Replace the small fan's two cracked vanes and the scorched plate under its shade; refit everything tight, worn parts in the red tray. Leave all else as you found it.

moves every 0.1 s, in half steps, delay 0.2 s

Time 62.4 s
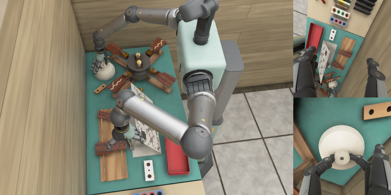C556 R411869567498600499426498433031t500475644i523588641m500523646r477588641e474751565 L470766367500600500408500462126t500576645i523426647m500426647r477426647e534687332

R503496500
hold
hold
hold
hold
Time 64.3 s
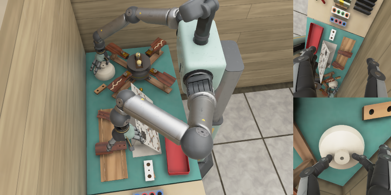C556 R411869567498600499426498433051t500465644i523596635m500534646r477596635e474751565 L470766367500600500408500462126t500576645i523426647m500426647r477426647e534687332

Ri500504496r500504497
Rr500504497
Rr500504496
Rr500503497
Rr500504496
Ri500504497r500504496
R504498501
hold
R504496501i500504496
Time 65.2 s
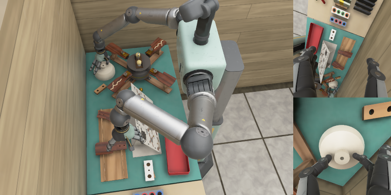C556 R411870567498600499426498433054t500464644i523598633m500535647r477599633e474751565 L470766367500600500408500462126t500576645i523426647m500426647r477426647e534687332

hold
Ri500504497r500504496
Ri500502498
Ri500504497
R504490501i500502498
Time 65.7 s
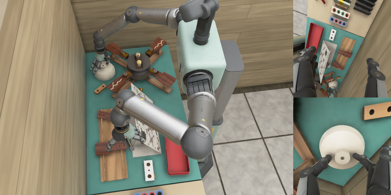C556 R411869567498600499426498433054t500464644i523601631m500535647r477598633e474751566 L470766367500600500408500462126t500576645i523426647m500426647r477426647e534687332

R504476501i500501499r500504496
R506458499500502500500
R508440496t500502501m500498500
R524422490500506500500t500505501m500495500
R540412482500510500500t500505500m500495500
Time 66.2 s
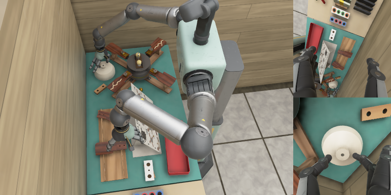C556 R411863567498600499426498433054t500464644i523601631m500535647r477598633e475748569 L470766367500600500408500462126t500576645i523426647m500426647r477426647e534687332

R561408473500516500500t500501500m500498500
R581410467498522499500t500507499i500501499m500489498r500503497e550446563
R595418465498526499500t500502500i500502498m500498500r500505496
R603432466498528499500t500505499i500502498m500493499r500504496
R607454471498528499500t500499500i500504497m500503500r500505496
